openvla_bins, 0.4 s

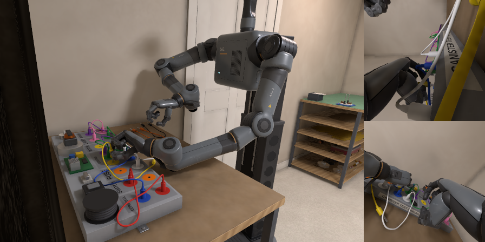R -119 12 915, -46 89 1, -76 -39 -53, 9, tips 18 28 108, 26 65 108, 6 44 75, -13 40 67. L -252 110 768, -91 40 -15, 40 70 -59, 0, tips 13 -35 108, 25 -55 110, 6 -45 63, -14 -43 56. Base. Camera 408, 4 -96 -28

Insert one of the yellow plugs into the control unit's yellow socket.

128 128 128 128 128 128 25 128 128 128 128 128 128 128 128 128 128 128 128 130 129 128 128 128 130 0 129 123 125 128 132 124 128 128 128 128 128 128 128 128 128
